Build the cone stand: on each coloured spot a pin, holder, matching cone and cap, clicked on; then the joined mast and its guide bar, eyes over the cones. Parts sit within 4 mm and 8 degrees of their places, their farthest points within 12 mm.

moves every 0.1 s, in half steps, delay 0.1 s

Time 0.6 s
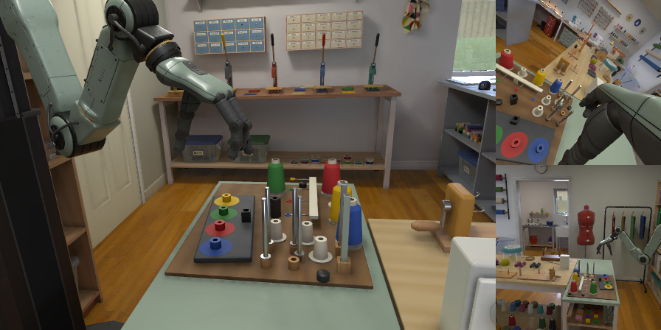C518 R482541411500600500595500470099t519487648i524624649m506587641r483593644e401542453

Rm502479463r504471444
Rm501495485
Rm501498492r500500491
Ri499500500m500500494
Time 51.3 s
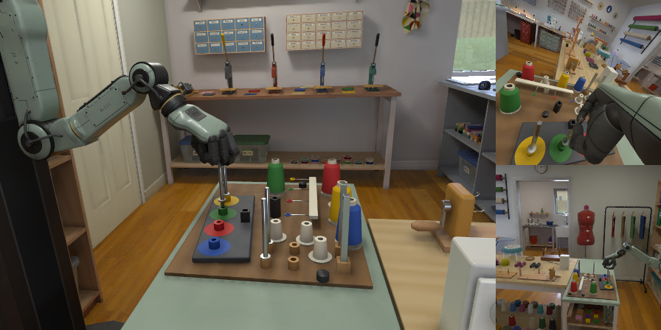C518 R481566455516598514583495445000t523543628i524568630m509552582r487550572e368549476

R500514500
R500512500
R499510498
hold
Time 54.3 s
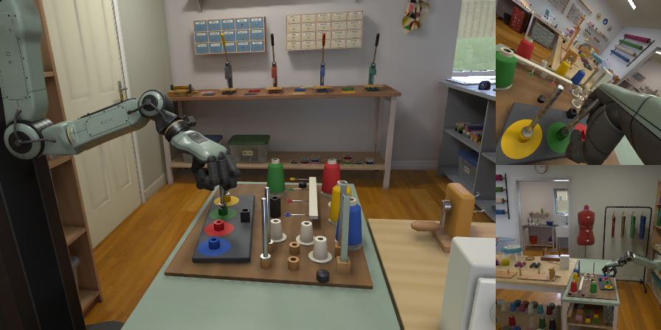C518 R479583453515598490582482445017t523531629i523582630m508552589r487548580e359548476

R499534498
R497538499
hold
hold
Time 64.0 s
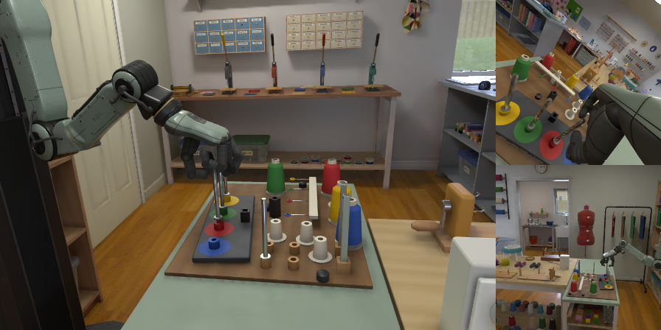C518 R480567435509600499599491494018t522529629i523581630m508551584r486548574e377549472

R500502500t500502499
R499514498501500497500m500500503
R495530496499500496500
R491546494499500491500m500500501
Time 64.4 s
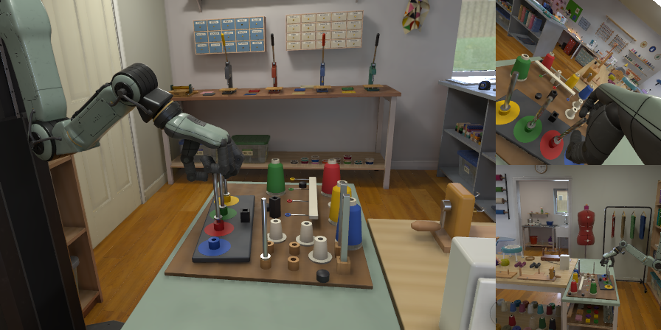C518 R480569434510599499599489494017t522531629i523582630m508552589r486548579e376549472

R490556492499500488500
R493552493
R498542497501500494500
R500534500
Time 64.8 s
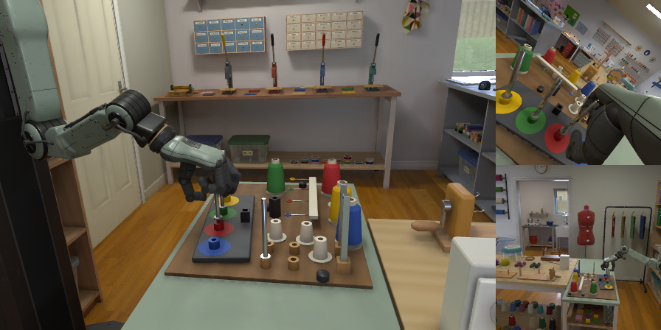C518 R479580433516599499599484494017t522531628i523582630m508552590r486548579e370549476

R499532498
R500532500
R500532500
R498536501
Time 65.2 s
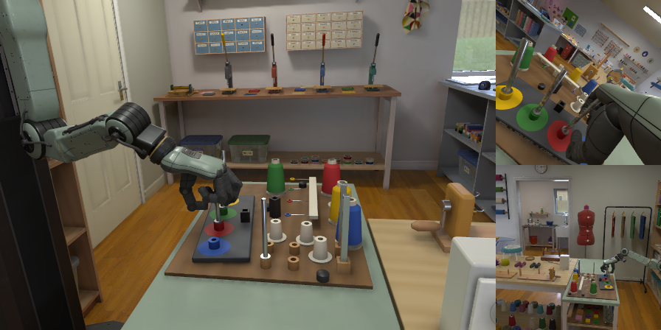C518 R479584433519598499598481494017t522531628i523582630m508552590r486548579e368549477

R497538502
hold
hold
R496520501
R497500499
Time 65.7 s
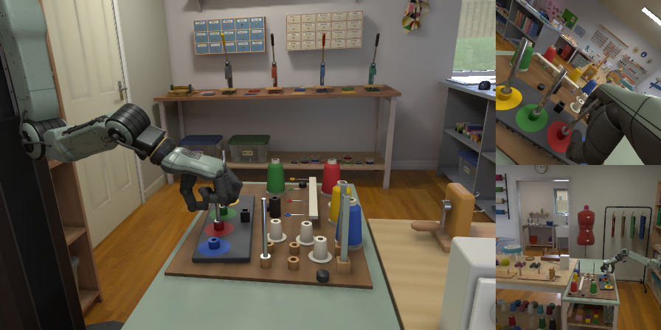C518 R479584433519598499598481494017t522531628i523582630m508552590r486548579e368549477

R513472484498500504500
R531444464498500504500
R548436443501500504500
R559444428502500506500
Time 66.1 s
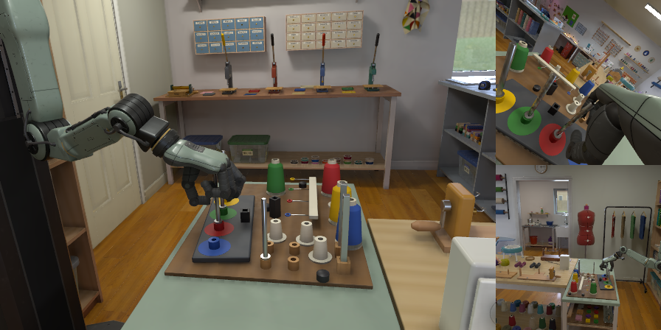C518 R482578429516599499598484494017t522531628i523582630m508552590r486548579e374549473

R564448420500500507500
R564450420500500507500
R559454428500500507500
R552460438499500506500
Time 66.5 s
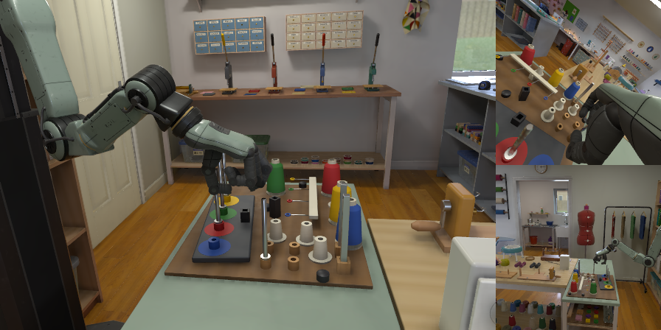C518 R496567413511599500599489494017t522531628i523582630m508552590r486548579e395544457

R539476451
R526494467498500501500
R511504485
R502506496
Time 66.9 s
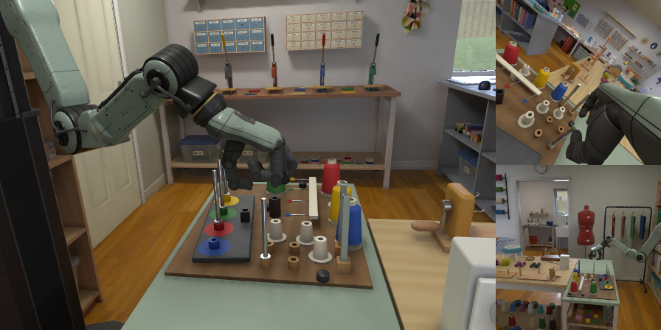C518 R505561402508600500600492494017t522531628i523582630m508552590r486548579e407538448

hold
hold
hold
hold
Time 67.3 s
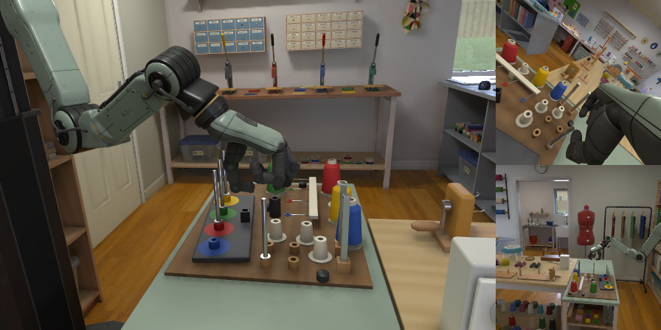C518 R505562401508600499600492494017t522531628i523582630m508552590r486548579e407538447

R503516501t500503500i500497500
R503532501t500505500i500495500
R500540500
R500538500i500496500
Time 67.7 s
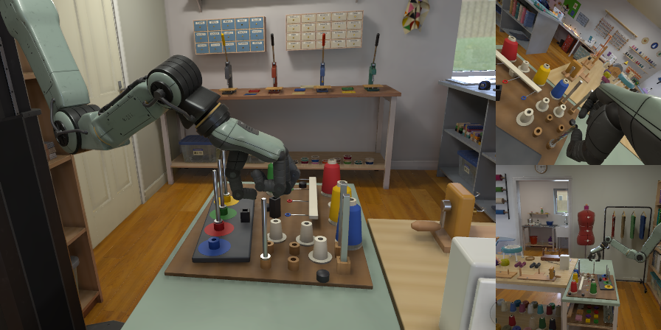C518 R506567401508600499600492494012t522534628i523579630m508552590r486548579e406538448

R500526500i500498500
R498516501t500501500
Rt500499499i500498499m500500499
Rt500499500i500499500m499500500
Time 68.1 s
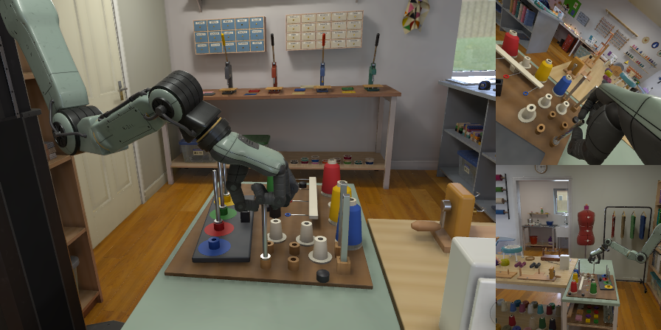C518 R505572401508600499600492494009t522536628i523576631m508552590r486548579e405539449

hold
Rt500502499i500498499m500500499r500500499
Rt500501500i500499500m500500501r500500501
Rt500504500i500495500
Rt500504501i500496501m500500501r500500501
Ri500495501
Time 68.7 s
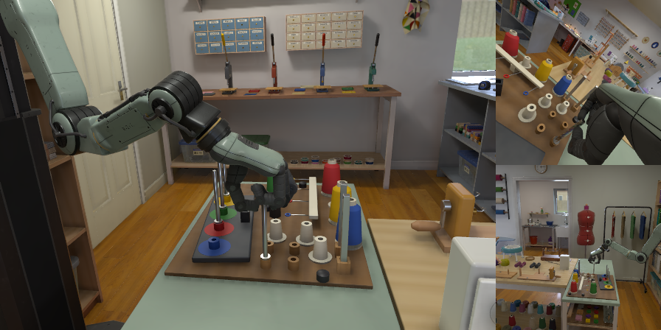C518 R505572401508600499600492494005t522538628i524573631m508552590r486548580e404539449

Ri501495500
Rt500503500i501494500
Rt500503500i501494499
Rt500499500i500499500
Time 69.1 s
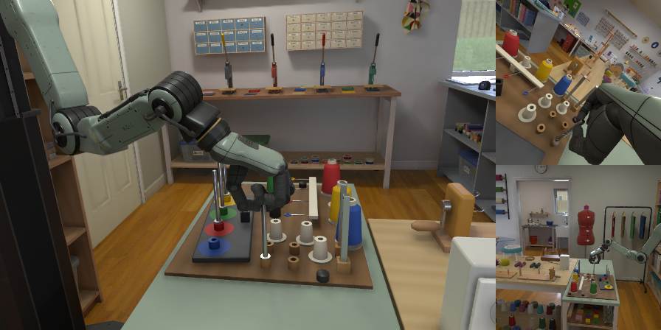C518 R505572401508600499600492494000t522541629i525567631m508552590r486548580e404539449

Rt500502499i500498498m500500499r500500499
Rt501504497i501496497m500500496r500500496
Rt501507497i501494496
Rt501506497i501495497m500500496r500500496
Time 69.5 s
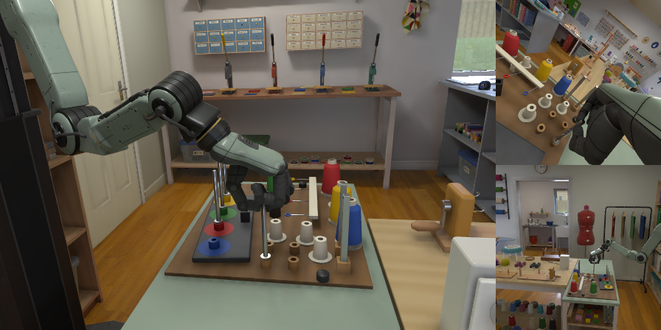C518 R505572401508600499600492494000t522541628i525566630m508552587r486548578e404539449

Rt501507498i501494498m500500496r500500497
Rt501506498m500500496r500500497
Rm500500496r500500497
R500498500i501494497m500500496r500501497
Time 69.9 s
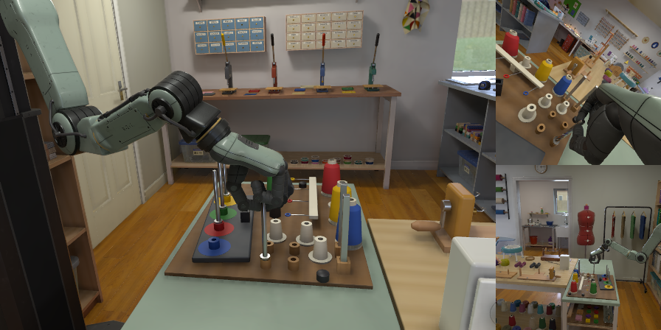C518 R505572401508600499600492494000t522542628i525566631m508552582r486548574e404539449

R500484500
R497466502m500500496r500501497
R476456511
R454458524501500502500m500501498r500501497
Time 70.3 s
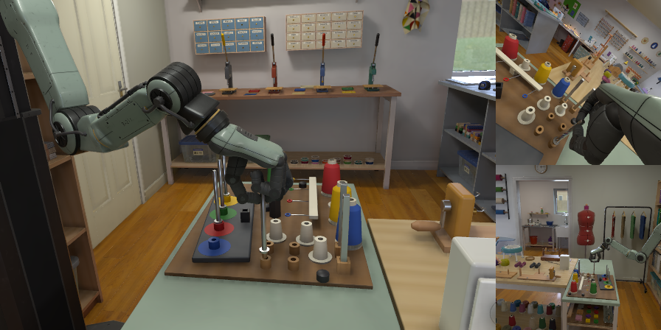C518 R505567402508600499599492494000t522542628i525566631m508552578r486550570e405539449

R430468539
R416480548m500502499r500502498
R418488547
R430492539
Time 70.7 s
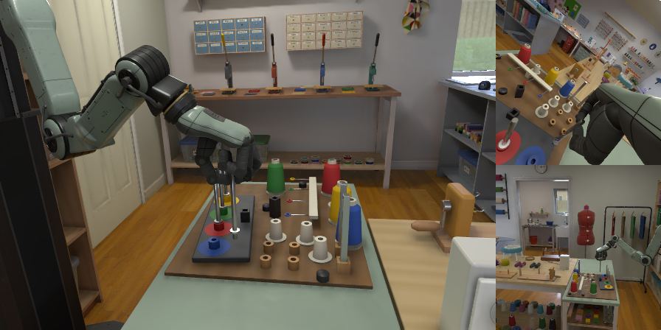C518 R489561410508600499599492494000t522542628i525566631m508554576r486551568e396543455

R452504526
R472514516
R487516506
R497510502
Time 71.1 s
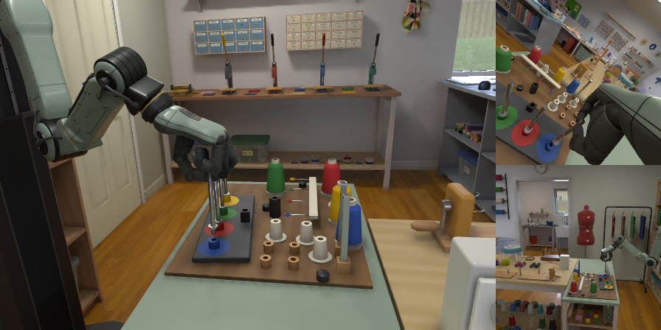C518 R480562415508600499600492494000t522542628i525566631m508554576r486552567e387546461

R500504500
hold
hold
R500500500
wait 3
R498502501498500497500
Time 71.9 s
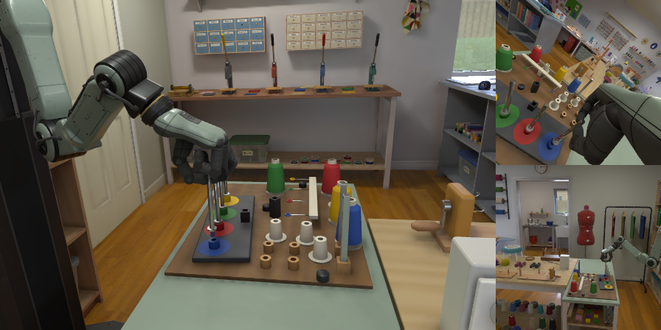C518 R479563415507600500600493494000t522542628i525566631m508554576r486552567e386547462

R498504501497502495500
R498506501
R499508503499500498500
R500512500
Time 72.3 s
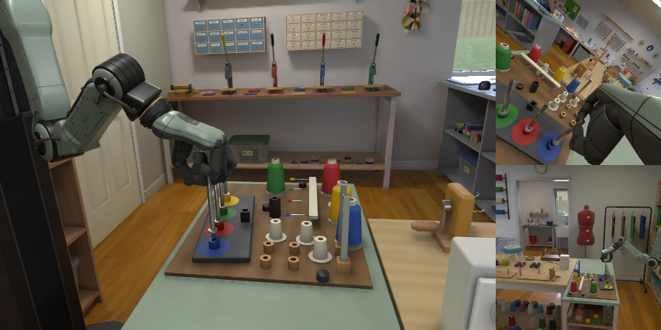C518 R479564415510599498599490493000t522542628i525566631m508554576r486552567e384547463

R500514500
R500512500
R500508500
R500506500
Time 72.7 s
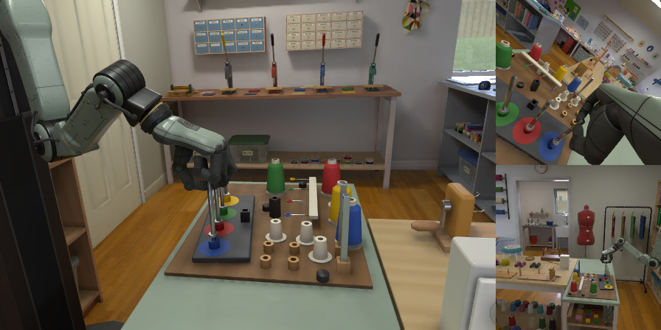C518 R479566415510599498599490494000t522542628i525566631m508554576r486552567e383547464

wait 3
Rt500503499i500497499
Rt500501500i500499500
Rt500499500i500501500
hold
Rt500499500i500501500
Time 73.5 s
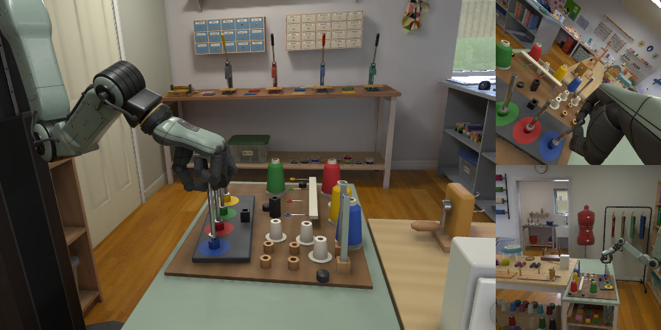C518 R479567415510599498599490494001t522541628i525567631m508554576r486552567e383547464

Rt500498500i500501500
Rt500494500i499506500m500500501r500500501
Rt501490500i499512499m500499506r500498505
Rt500490501i498514500m500500507r500499506
Rt500493501m500500507r500499506
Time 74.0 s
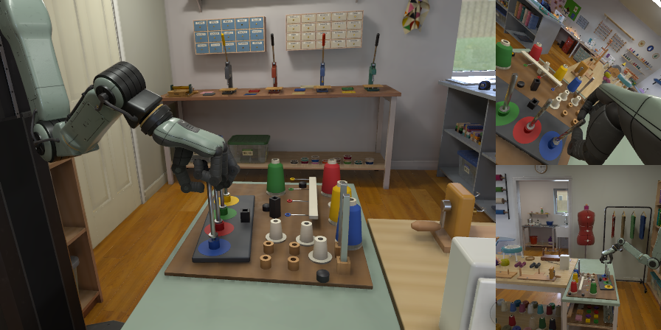C518 R479567415510599498599490494012t522533628i524576630m508554579r486551570e383547464

Rt500498500i499504500m500500507r500499506
Rt500501500m500499506r500499506
R499508498502500499500m500499505r500498505
R496522498502500496500
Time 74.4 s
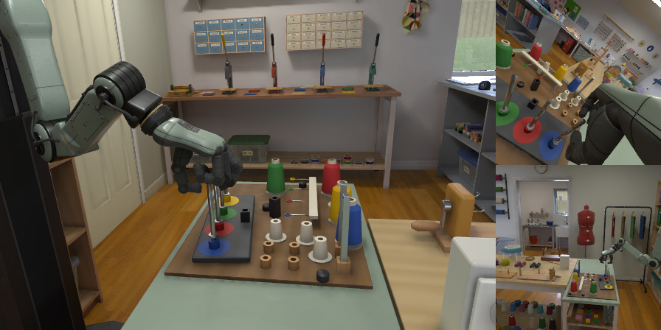C518 R479567415510599498599490494018t522530629i523582630m508553588r486549578e383547464

R494538495500500493500
R493552493499500491500
R493554493500500493500
R494548495501500494500
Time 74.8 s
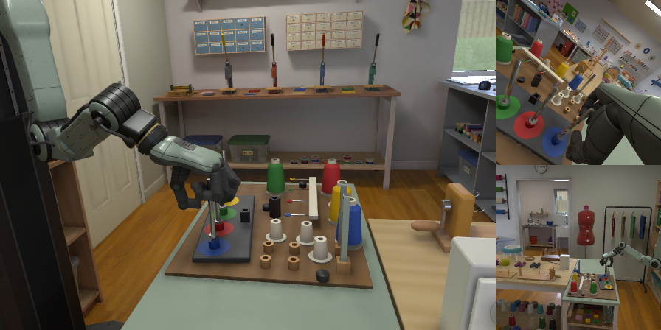C518 R478576414515599499599485494018t522531629i523582630m508553589r486548580e379548467

R498538497
R499532498
R497530499499500498500
R498532501
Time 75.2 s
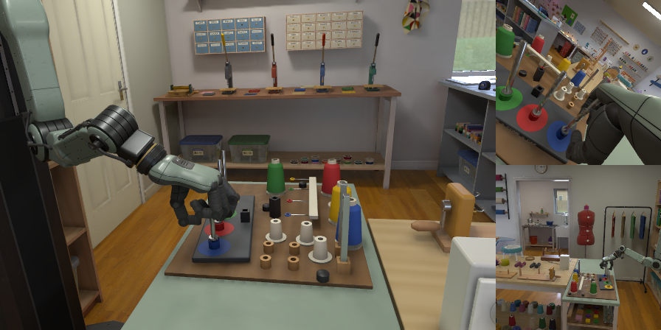C518 R478584413517598499598483494018t522531629i523582630m508553589r486548580e377548469

R498532501
R497536502
R497538502
hold
hold
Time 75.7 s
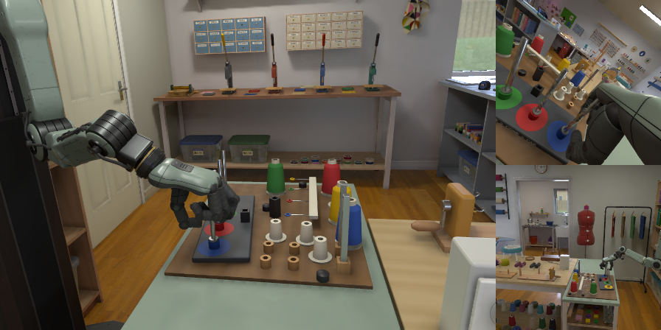C518 R478584413519598499598481494018t522531629i523582630m508553589r486548580e377548469

R497524502
R497508502
R499478503
R499446503
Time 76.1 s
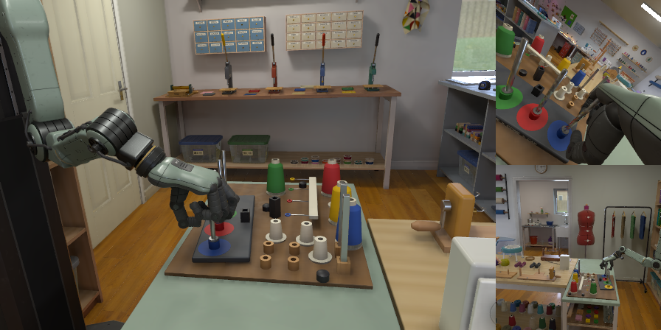C518 R478584413518598499598482494018t522531629i523582630m508553589r486548580e377548469

R498418501
R498408501
R500414500
R502426499
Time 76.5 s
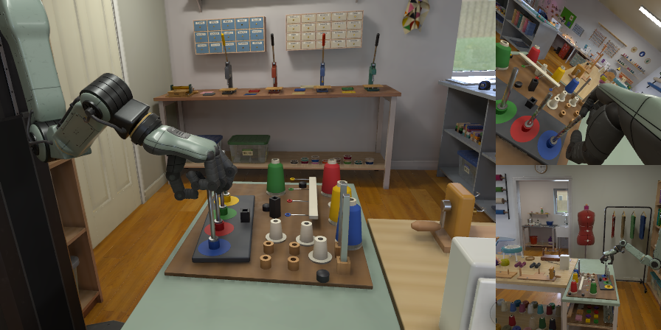C518 R478566413518598498598482494018t522531629i523582630m508553589r486548580e379548467

R502444499
R500460500
R500474500
R500486500
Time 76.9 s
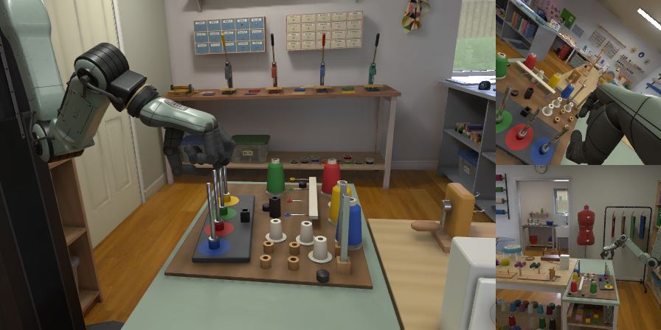C518 R478555413518598498598482494018t522531629i523582630m508553589r486548580e383547463

R500496500
hold
hold
hold
Rt500499501i500501502m500500501
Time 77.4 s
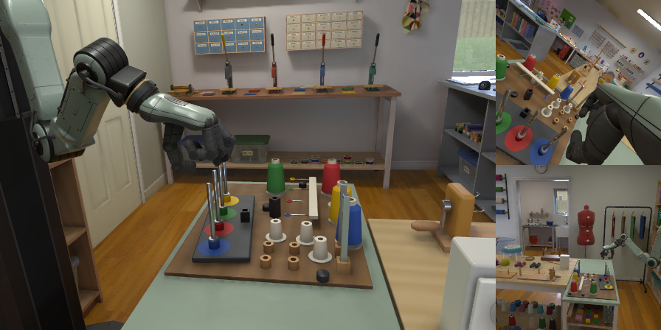C518 R478554413518598499598482494018t522531629i523582630m508553589r486548580e384547462

Rt501493510i500510512m499501514
Rt502481518i502526519m498511537
Rt500465518i503537516m499545555
Rt499469510i506531506m501569544
Rt497476501i507516499m502561522
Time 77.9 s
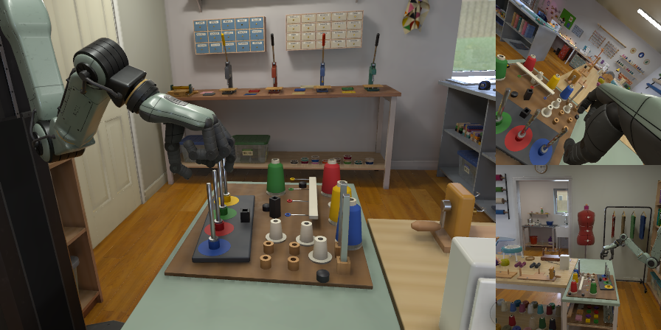C518 R478554413518598499598482494056t523512647i524609650m506564628r486548580e384547462

Rt497489498m502529503
Rm501511500
Rt499497499i501503499
Rm500504500
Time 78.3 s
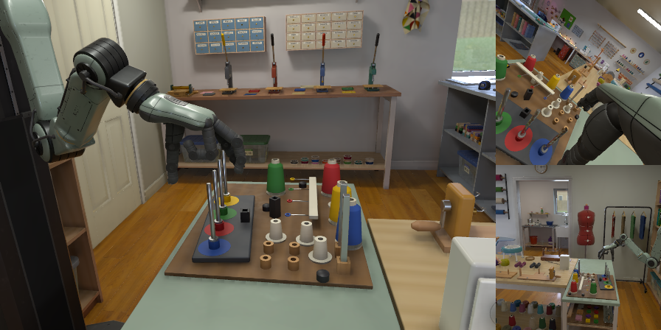C518 R478554413518598499598482494114t520488648i530621650m508622650r486548580e384547462

hold
R505502504t500508502i500498500m500498500
R518506512501500502500t500511501i500495500m500494500
R532510522t500514501i500492500m500491500
